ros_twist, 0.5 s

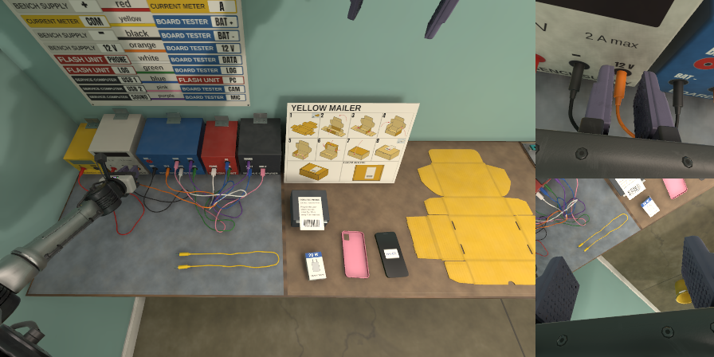R 613 25 643, 0 0 -100, 0 -100 0, 94. L 404 655 81, 77 38 -51, 45 -89 0, 22. Base. Camera 219 28 823, 43 21 -88, 43 -90 0

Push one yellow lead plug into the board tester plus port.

right_twist: {linear: {x: 0.000, y: 0.000, z: 0.000}, angular: {x: 0.00, y: 0.00, z: 0.00}}
right_gripper: {position: 0.094}
left_twist: {linear: {x: -0.082, y: -0.159, z: 0.095}, angular: {x: 0.00, y: 0.00, z: 0.61}}
left_gripper: {position: 0.041}
cmd_vel: {linear: {x: 0.000, y: 0.000}, angular: {z: 0.000}}
